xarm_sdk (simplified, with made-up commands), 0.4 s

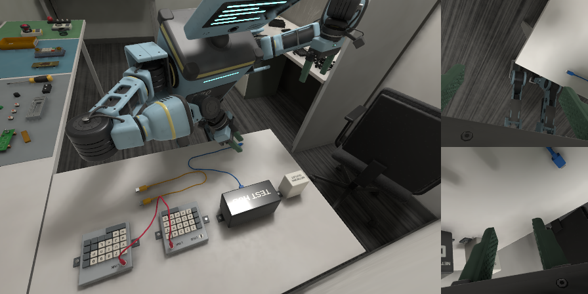R 412 -72 96, 34 52 -78, -74 66 12, 41. L 429 216 311, 0 0 -100, 0 -100 0, 110. Base. Camera 776 -466 628, -53 44 -73, 58 81 8
right.set_servo_cartesian([412.2, -72.0, 96.5, 171.0, 37.4, -137.4])
right.set_gripper_position(320)
left.set_servo_cartesian([428.9, 215.9, 311.4, 179.9, 0.0, 0.1])
left.set_gripper_position(850)
base.move(0.0, 0.0, 0.0)

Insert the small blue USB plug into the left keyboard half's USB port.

right.set_servo_cartesian([369.9, -40.3, 64.0, 174.4, 49.6, -110.7])
left.set_servo_cartesian([429.1, 216.0, 311.3, 179.9, 0.0, 0.1])
